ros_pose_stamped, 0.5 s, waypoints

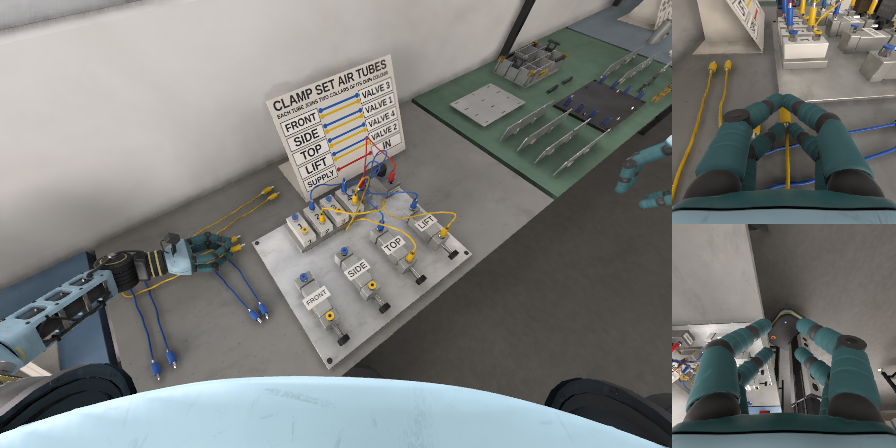R 444 -545 287, -8 12 -99, -83 -56 0, 25, tips 19 -20 131, 19 21 131, -19 20 131, -19 -21 131. L 429 299 48, 48 -80 -36, -86 -52 0, 0, tips 19 4 132, 19 -7 133, -19 -5 132, -19 11 132. Base. Head 2 57. Camera 123 1 656, 54 1 -84, 3 -100 0
right_pose: {position: {x: 0.4440, y: -0.5447, z: 0.2868}, orientation: {x: -0.882, y: 0.465, z: 0.065, w: 0.033}}
right_gripper: {position: 0.0249}
right_thumb: {thumb_x: 0.0186, thumb_y: -0.0203, thumb_z: 0.1312}
right_index: {index_x: 0.0186, index_y: 0.0208, index_z: 0.1312}
right_middle: {middle_x: -0.0186, middle_y: 0.0204, middle_z: 0.1311}
right_ring: {ring_x: -0.0186, ring_y: -0.0207, ring_z: 0.1311}
left_pose: {position: {x: 0.4294, y: 0.2990, z: 0.0482}, orientation: {x: 0.719, y: -0.406, z: 0.491, w: 0.276}}
left_gripper: {position: 0.0000}
left_thumb: {thumb_x: 0.0186, thumb_y: 0.0040, thumb_z: 0.1325}
left_index: {index_x: 0.0186, index_y: -0.0067, index_z: 0.1335}
left_middle: {middle_x: -0.0186, middle_y: -0.0053, middle_z: 0.1319}
left_ring: {ring_x: -0.0186, ring_y: 0.0114, ring_z: 0.1321}
base: {forward: 0.0000, left: 0.0000, turn_left: 0.000}
head: {pan: 0.027, tilt: 1.002}

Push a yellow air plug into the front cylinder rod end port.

right_pose: {position: {x: 0.4439, y: -0.5449, z: 0.2866}, orientation: {x: -0.882, y: 0.465, z: 0.064, w: 0.034}}
right_gripper: {position: 0.0246}
right_ring: {ring_x: -0.0186, ring_y: -0.0204, ring_z: 0.1311}
left_pose: {position: {x: 0.4296, y: 0.2987, z: 0.0557}, orientation: {x: 0.718, y: -0.406, z: 0.493, w: 0.277}}
left_thumb: {thumb_x: 0.0186, thumb_y: -0.0126, thumb_z: 0.1237}
left_index: {index_x: 0.0186, index_y: 0.0191, index_z: 0.1186}
left_middle: {middle_x: -0.0186, middle_y: 0.0157, middle_z: 0.1200}
left_ring: {ring_x: -0.0186, ring_y: -0.0131, ring_z: 0.1202}
base: {forward: 0.0000, left: 0.0002, turn_left: 0.000}
